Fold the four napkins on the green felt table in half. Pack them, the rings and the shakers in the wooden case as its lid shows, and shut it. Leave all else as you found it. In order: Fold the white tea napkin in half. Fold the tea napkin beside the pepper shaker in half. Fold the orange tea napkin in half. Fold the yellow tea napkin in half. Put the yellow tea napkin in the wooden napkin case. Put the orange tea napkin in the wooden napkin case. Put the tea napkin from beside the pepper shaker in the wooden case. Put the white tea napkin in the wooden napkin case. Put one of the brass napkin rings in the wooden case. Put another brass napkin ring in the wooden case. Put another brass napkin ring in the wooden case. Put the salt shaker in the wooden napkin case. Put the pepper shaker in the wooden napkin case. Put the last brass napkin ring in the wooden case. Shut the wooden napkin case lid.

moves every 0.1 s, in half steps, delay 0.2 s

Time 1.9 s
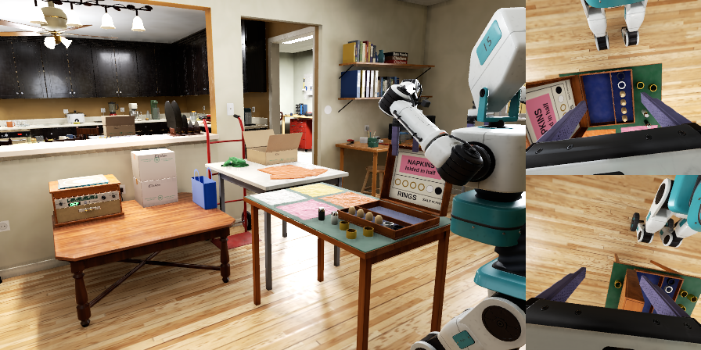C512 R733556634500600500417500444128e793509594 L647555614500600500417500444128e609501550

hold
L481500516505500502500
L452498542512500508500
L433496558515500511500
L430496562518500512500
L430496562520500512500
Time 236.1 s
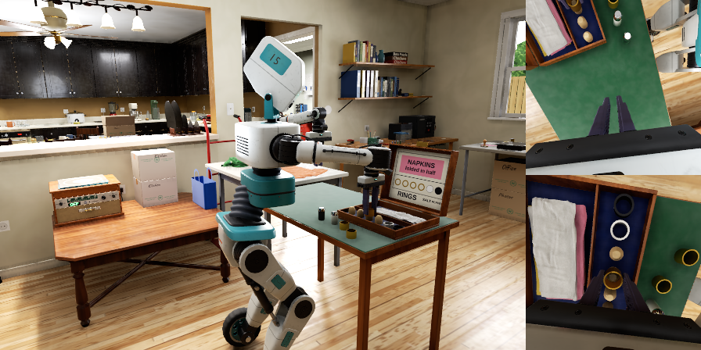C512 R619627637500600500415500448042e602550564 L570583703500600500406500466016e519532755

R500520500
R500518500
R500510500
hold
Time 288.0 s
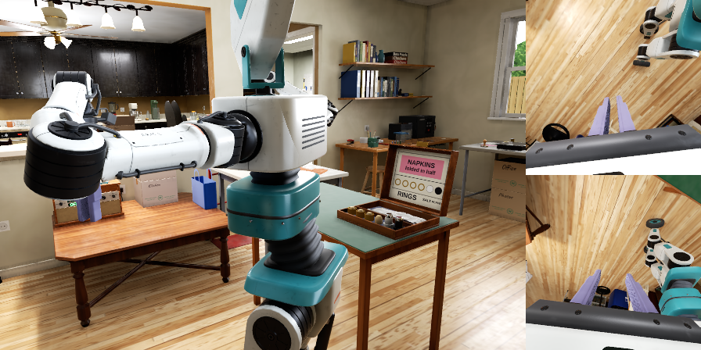C512 R487535622466587463574500433059e561512607 L412556423499600500599501485016e436513362

B429496559
B428496560
B427496561
B426496561
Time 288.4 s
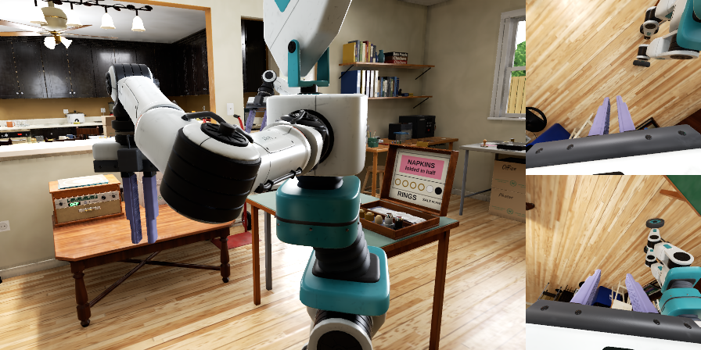C512 R490535603473587458585500447059e565512602 L451556394499600500600501503016e486513338

R500500500 B426495561
B427495561
B427496561
B428496560
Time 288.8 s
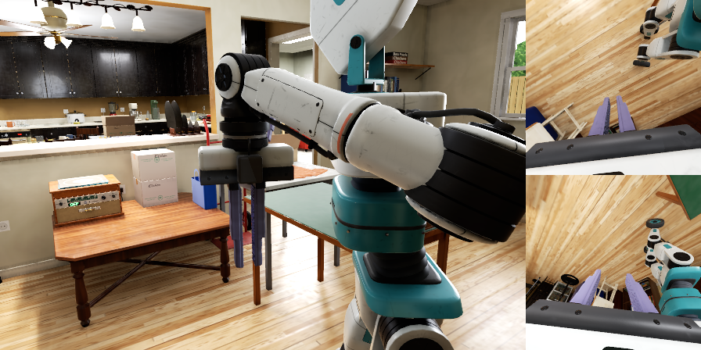C512 R497535584482587453593500464059e571512597 L498556371499600500598501522016e542513323

B429496559
B430496558
B432497557
B434497555
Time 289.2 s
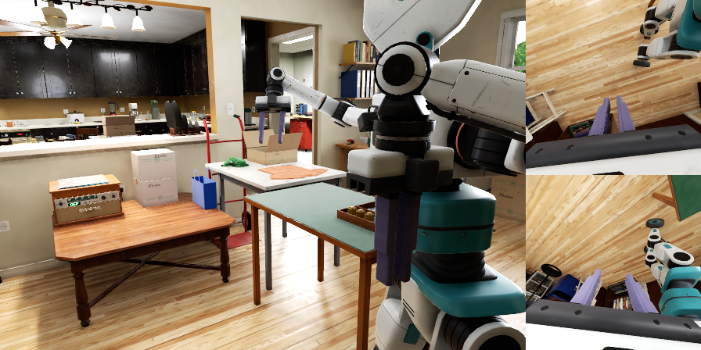C512 R507535566491587451598500482059e578512593 L547556358499600500592501539016e600513319

B437497553
B439497550
B442497548
B445498546
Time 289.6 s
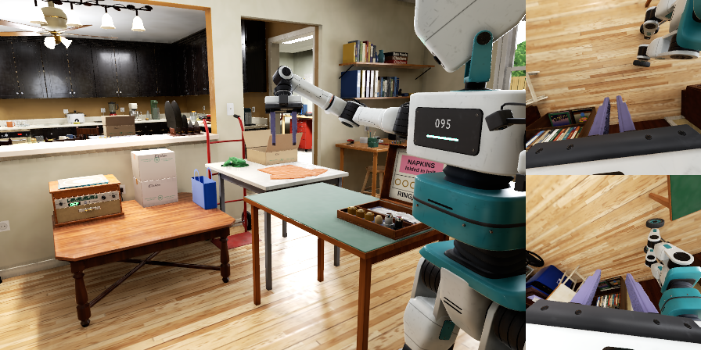C512 R518535552499587450600500498059e584512591 L594556354499600499584501554016e653513324

B449498543
B452498539
B456499536
L498498501 B460499533
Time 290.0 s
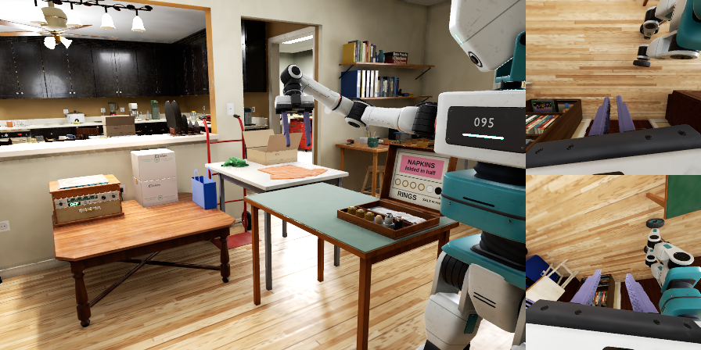C512 R530535543506587450599500512059e590512590 L631556356499600499576501565016e695513335

R500500500 L497500499 B464499530
B469499526
B473500523
B478500519
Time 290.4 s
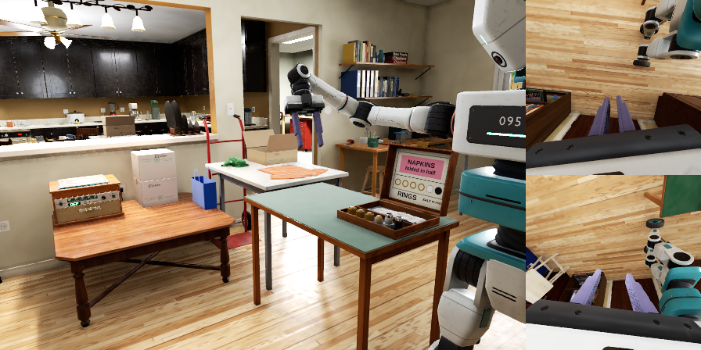C512 R539535537511587451598500522059e594512589 L658556361499600499569501572016e725513347

B483500514
R498500501 L498500501 B488500510
B492500507
hold
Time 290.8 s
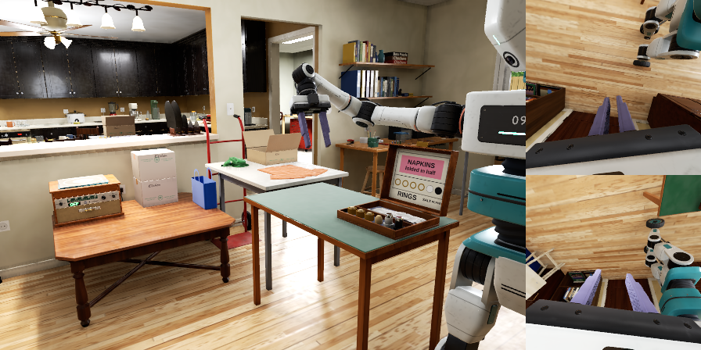C512 R544535534513587452596500527059e597512589 L672556365499600499565501576016e742513356

hold
R500502500
hold
L500500500500502500500
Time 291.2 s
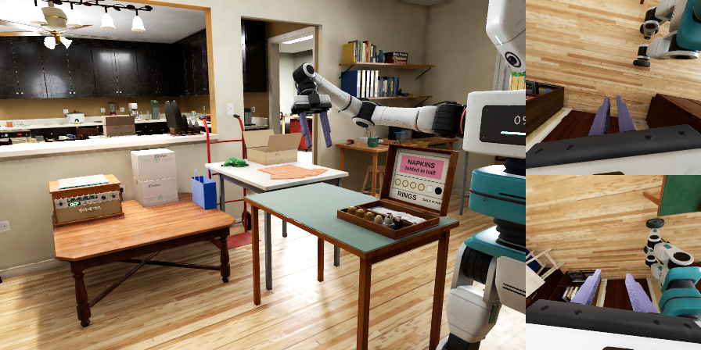C512 R544535534514587452596500528059e597512589 L674556366500600499565501576016e745513357

hold
hold
hold
B500500496
B499500490
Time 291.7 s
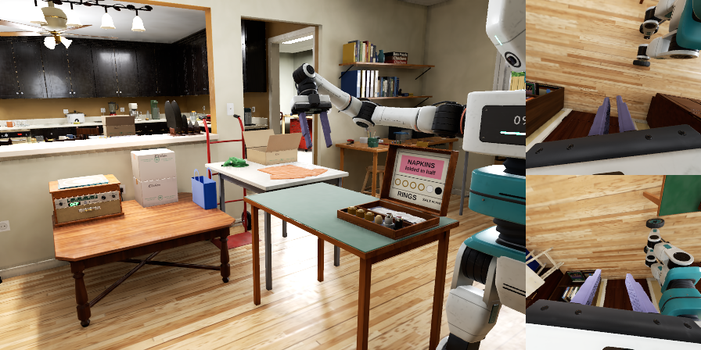C512 R545535534514587452596500528059e597512589 L674556366500600499565501576016e745513357

B499500483
B499500476
R501500502 B498500470
L498500501 B497500463
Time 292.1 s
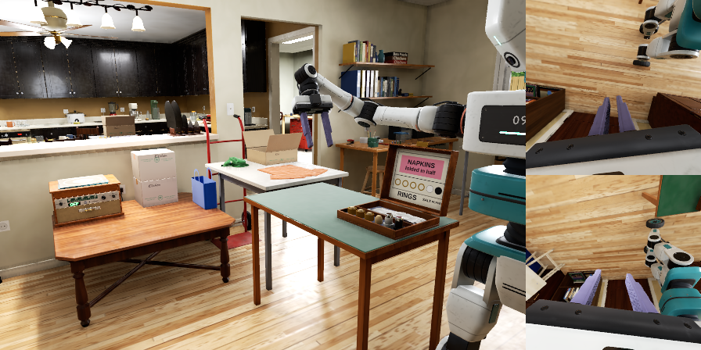C512 R546535538512587451597500525059e600512592 L671556366500600499567501574016e741513356

B497500457
R501500502 B497500451
B497500445
B496500440
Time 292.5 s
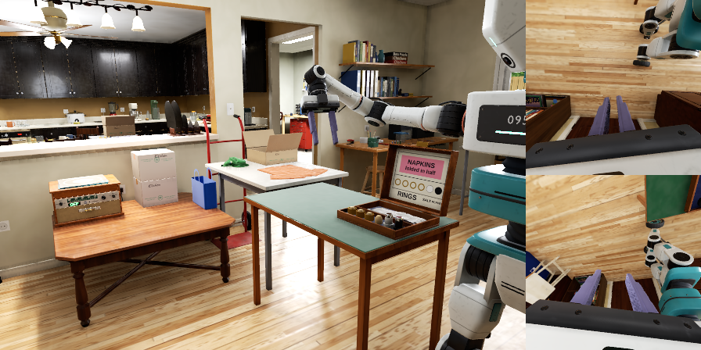C512 R554535554507587450599500514059e614513602 L659556369500600499575501566016e727513351

B496501436
L500500500 B496501432
B496500428
R501500502 L498500501 B495500424
